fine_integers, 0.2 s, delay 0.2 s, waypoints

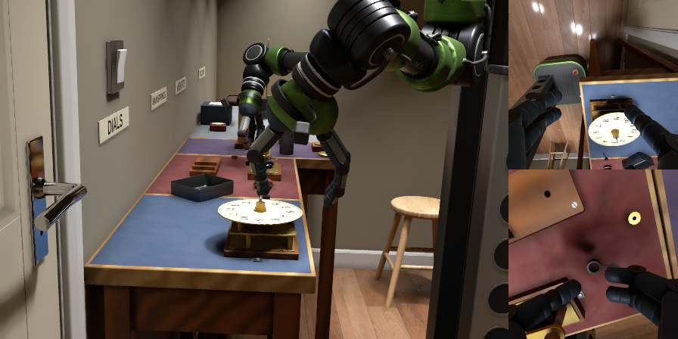R 372 -368 47, 0 0 -100, -34 -94 0, 25, tips 0 -21 130, 12 20 130, -12 20 131. L 328 404 143, -1 -24 -97, 98 -19 3, 74, tips 0 46 146, 12 -45 147, -12 -46 146. Base. Camera 417 1187 349, -4 -97 -23, -100 3 3
37162,-36795,4741,-30895,5468,71,2458,0,-2143,12964,1152,2020,13038,-1151,2030,13054,32789,40447,14301,22839,18684,-2470,7429,0,4621,14598,1152,-4471,14673,-1151,-4565,14644,0,0,0

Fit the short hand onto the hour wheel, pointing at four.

37131,-36838,3286,-30921,5403,135,2481,0,-2218,12976,1152,2008,13046,-1151,2019,13062,32765,40448,14313,22829,18713,-2575,7380,0,4567,14566,1152,-4528,14680,-1152,-4548,14611,26,49,-1
